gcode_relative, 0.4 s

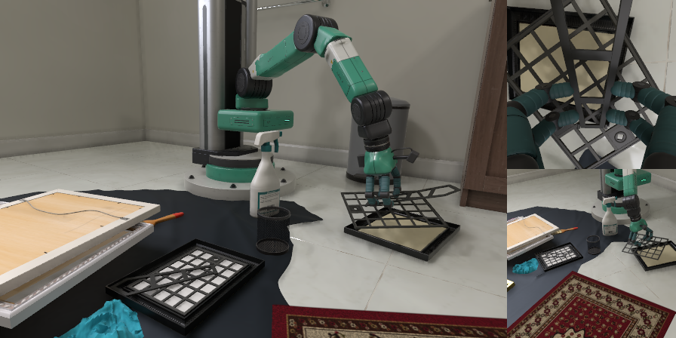R 638 -235 110, 21 20 -96, -4 -98 -21, 38, tips 18 -26 131, 18 28 131, -18 25 130, -18 -23 130. Camera 772 -1086 367, -53 82 -22, 84 55 2

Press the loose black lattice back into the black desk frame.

G91 G1 X16.3 Y38.1 Z-2.5 A-4.6 B-6.5 C22.2 S22.9
